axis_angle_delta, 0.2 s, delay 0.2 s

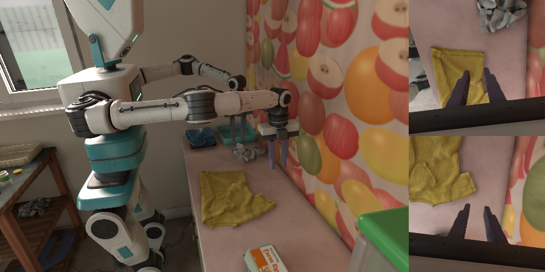R 636 -152 207, 5 0 -100, 100 -3 5, 33. L 543 107 206, 0 0 -100, 100 7 0, 33. Base. Camera 324 -884 701, 6 90 -43, 99 -10 -8

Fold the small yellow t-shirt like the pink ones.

right position: 0.0 0.0 -2.3
left position: 0.0 0.0 -2.3
base: 0.0 0.0 0.0
